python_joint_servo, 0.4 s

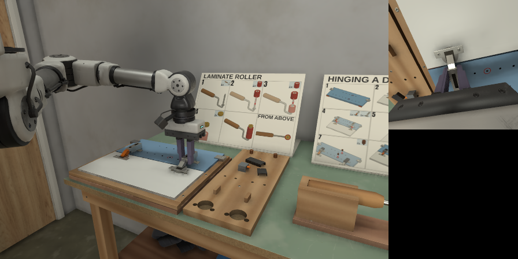R joints -45 98 93 121 85 83 104, 643 -109 36, 1 0 -100, -1 100 0, 19. Torso joints 629. Base. Camera 65 -495 344, 81 50 -30, 51 -86 -4
arm.servo_j([-0.788, 1.708, 1.631, 2.112, 1.491, 1.446, 1.816])
arm.gripper.move(0.019)
torso.move(0.629)
base.move(0.000, 0.000, 0.000)

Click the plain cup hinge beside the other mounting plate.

arm.servo_j([-0.784, 1.695, 1.654, 2.110, 1.512, 1.433, 1.815])
arm.gripper.move(0.000)
